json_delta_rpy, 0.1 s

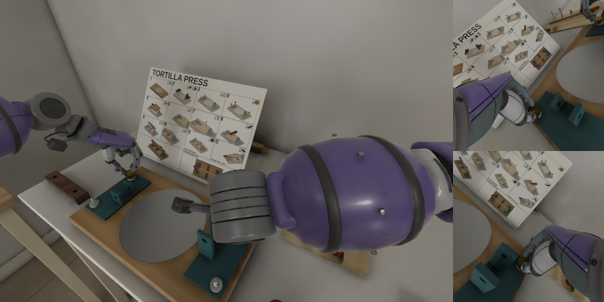R 430 47 67, 0 0 -100, 99 -10 0, 12, tips 15 33 125, 23 60 126, 7 61 126, -10 40 66. L 528 397 69, 1 1 -100, -76 64 0, 11, tips 15 -33 125, 23 -59 125, 6 -60 125, -10 -40 66. Base. Camera 178 22 446, 78 20 -59, 25 -97 0

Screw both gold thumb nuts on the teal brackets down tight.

{"right": {"grip": 0.00}, "left": {"position": {"x": 0.0, "y": -0.4, "z": 0.8}, "rotation": {"roll": -0.2, "pitch": 0.0, "yaw": -11.2}, "grip": 0.13}}
